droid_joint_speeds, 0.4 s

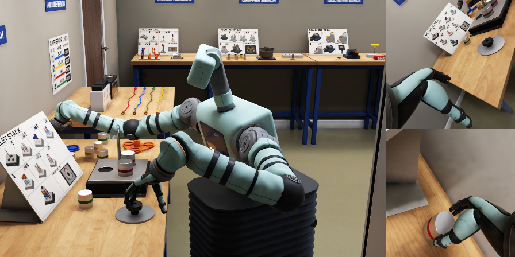R joints 59 54 11 57 71 -92 15, 672 -540 64, 0 0 -100, 100 -9 0, 65, tips 13 2 105, 18 79 105, 3 79 105. L joints 43 85 -1 108 129 -91 13, 515 325 173, 0 0 -100, -68 73 0, 81, tips 13 10 103, 18 -89 104, 3 -90 105. Torso joints 116. Base. Camera 848 1360 707, -39 -87 -28, -91 41 0

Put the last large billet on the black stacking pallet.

[-0.07, -0.03, 0.00, 0.01, -0.03, 0.10, -0.07, 0.19, 0.000, -0.006, 0.000, 0.000, -0.005, -0.001, 0.000, -0.001, 0.000, 0.00, 0.00, 0.00, 0.00, 0.00, 0.00, 0.00, 0.00, 0.000, 0.000, 0.000, 0.000, 0.000, 0.000, 0.000, 0.000, 0.000, 0.000, 0.000, 0.000, 0.000]
